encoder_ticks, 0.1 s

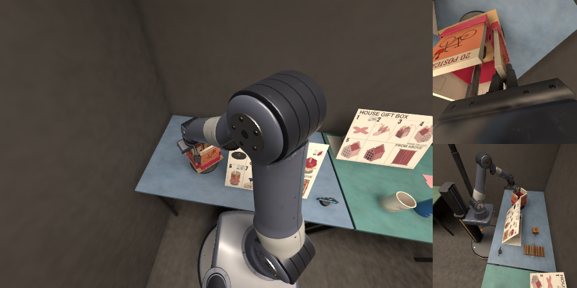R joints -47 31 98 -2 30 3, 395 357 197, 26 26 -93, -71 70 0, 10. Torso joints 555. Base. Head 10 53. Camera 14 167 772, 60 10 -80, 17 -99 0
1512,2399,3159,2030,2384,2081,10,555,0,0,2048,2157,2649

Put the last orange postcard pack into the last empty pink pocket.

1512,2399,3159,2030,2384,2082,7,555,0,0,2048,2156,2649
